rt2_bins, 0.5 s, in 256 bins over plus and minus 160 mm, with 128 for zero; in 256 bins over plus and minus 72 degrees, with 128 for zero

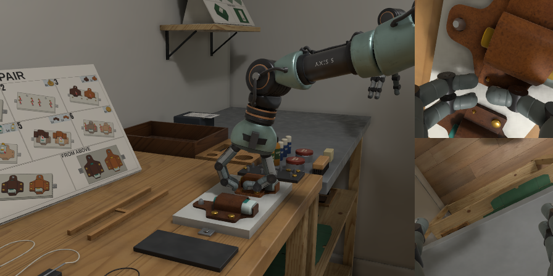R 542 -241 153, 0 0 -100, 0 100 0, 126, tips 0 -75 146, 12 74 147, -12 74 147. L 413 540 26, 17 15 -97, -72 -66 -23, 8, tips 0 11 125, 12 -14 131, -12 -14 131. Base. Camera -193 1120 326, 76 -62 -22, -63 -78 0

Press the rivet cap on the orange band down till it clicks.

0 128 128 128 128 128 128 0 128 128 128 128 128 128 128 128 128 128 128 132 128 128 128 222 128 131 131 128 128 128 128 128 128 128 128 128
